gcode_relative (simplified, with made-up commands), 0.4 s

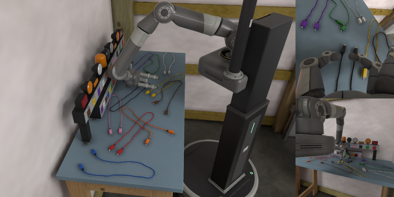R 488 302 889, 24 -73 -64, -89 -43 16, 20, tips 0 -23 158, 30 125 156, 0 20 160, -30 125 156. Base. Camera -620 1119 1778, 63 -50 -60, -62 -78 0

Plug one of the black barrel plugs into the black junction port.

G91 G1 X1.2 Y-0.5 Z0.3 A0.0 B0.0 C0.0 S20.0
